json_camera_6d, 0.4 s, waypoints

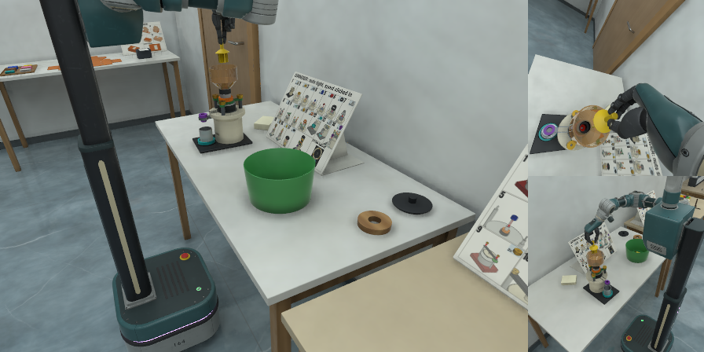R -161 -515 1330, 4 89 46, 7 -47 88, 5, tips 16 35 124, 24 56 125, 6 54 125, -11 43 56, -22 42 51. Base. Camera 1333, -4 -88 -48
{"arm": {"position": [-0.161, -0.515, 1.330], "rotation": [-0.997, 0.006, 0.081, 0.069, -0.465, 0.882], "gripper": 0.005, "thumb": [0.016, 0.035, 0.124], "index": [0.024, 0.056, 0.125], "middle": [0.006, 0.054, 0.125], "ring": [-0.011, 0.043, 0.056], "little": [-0.022, 0.042, 0.051]}, "base": [0.000, 0.000, 0.000]}

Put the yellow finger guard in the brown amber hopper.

{"arm": {"position": [-0.164, -0.503, 1.334], "rotation": [-0.997, -0.010, 0.072, 0.068, -0.464, 0.883], "gripper": 0.000, "thumb": [0.017, 0.045, 0.121], "index": [0.022, 0.050, 0.124], "middle": [0.006, 0.050, 0.123], "ring": [-0.011, 0.043, 0.055], "little": [-0.022, 0.041, 0.051]}, "base": [0.000, 0.000, 0.000]}
